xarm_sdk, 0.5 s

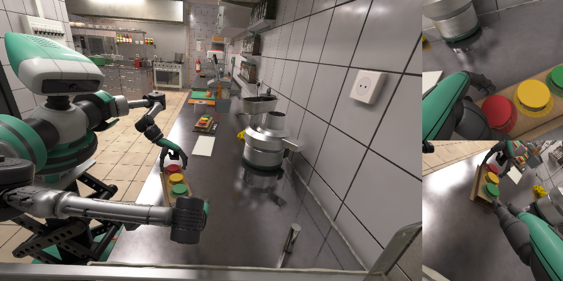R 619 -256 902, 4 10 -99, -17 98 9, 30, tips 56 104 75, 27 143 97, 5 154 102, -18 145 97, -40 123 85. L 481 78 874, 14 -33 -93, -91 -42 1, 78, tips 15 0 125, 24 -94 126, 6 -93 126, -10 -41 65, -21 -39 59. Base. Camera 693 -606 1345, -7 90 -43, 99 11 7
right.set_servo_cartesian([619.3, -255.6, 902.1, 174.6, 3.2, -170.3])
right.set_gripper_position(265)
right.move_thumb(55.6, 103.6, 74.5)
right.move_index(26.8, 143.4, 97.2)
right.move_middle(4.6, 153.7, 102.0)
right.move_ring(-17.8, 145.0, 97.4)
right.move_little(-40.0, 122.9, 84.8)
left.set_servo_cartesian([480.8, 77.6, 874.0, 179.3, -21.0, -64.8])
left.set_gripper_position(692)
left.move_thumb(15.5, -0.2, 124.7)
left.move_index(24.0, -93.6, 125.9)
left.move_middle(5.8, -93.2, 125.8)
left.move_ring(-10.2, -41.0, 65.1)
left.move_little(-21.1, -38.9, 59.2)
base.move(0.0, 0.0, 0.0)

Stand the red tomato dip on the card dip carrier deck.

right.set_gripper_position(263)
right.move_thumb(55.7, 103.6, 74.5)
right.move_index(26.8, 143.5, 97.1)
right.move_ring(-17.8, 145.2, 97.2)
right.move_little(-40.1, 122.8, 84.7)
left.set_servo_cartesian([477.4, 85.8, 910.7, 179.3, -21.0, -64.8])
left.move_thumb(15.5, -1.0, 124.7)
left.move_index(24.0, -93.8, 125.9)
left.move_middle(5.9, -93.8, 125.5)
left.move_ring(-10.3, -40.9, 65.3)
left.move_little(-20.7, -39.0, 59.3)
